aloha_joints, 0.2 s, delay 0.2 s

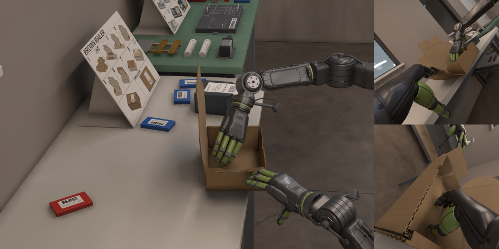R joints 86 20 -86 62 119 -57 -85, 602 -1 817, 39 17 -91, -33 94 4, 55, tips 11 9 124, 18 75 125, 4 84 125, -13 85 122, -27 87 109. L joints -10 33 22 141 62 -52 -13, 412 235 860, 62 -30 -73, -63 37 -68, 96, tips 15 12 123, 21 -103 125, 5 -108 125, -13 -107 122, -28 -105 102. Torso joints 253. Base. Camera 89 1480 1724, 35 -82 -45, -93 -37 -4
[-0.180, 0.569, 0.380, 2.454, 1.075, -0.913, -0.218, 1.00, 0.015, 0.012, 0.123, 0.021, -0.103, 0.125, 0.005, -0.108, 0.125, -0.013, -0.107, 0.122, -0.028, -0.105, 0.102, 1.507, 0.352, -1.505, 1.083, 2.070, -0.993, -1.487, 0.58, 0.011, 0.009, 0.124, 0.018, 0.075, 0.125, 0.004, 0.084, 0.125, -0.013, 0.085, 0.122, -0.027, 0.087, 0.109, 0.253, 0.000, 0.000, 0.000]

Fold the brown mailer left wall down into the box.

[0.322, 0.772, 0.047, 2.433, 0.998, -1.246, 0.020, 1.00, 0.015, 0.012, 0.123, 0.021, -0.108, 0.123, 0.004, -0.106, 0.125, -0.012, -0.107, 0.121, -0.028, -0.104, 0.103, 1.494, 0.340, -1.522, 1.073, 2.059, -0.996, -1.487, 0.61, 0.015, 0.011, 0.125, 0.021, 0.084, 0.126, 0.004, 0.084, 0.125, -0.013, 0.085, 0.122, -0.027, 0.087, 0.109, 0.252, 0.000, 0.000, 0.001]
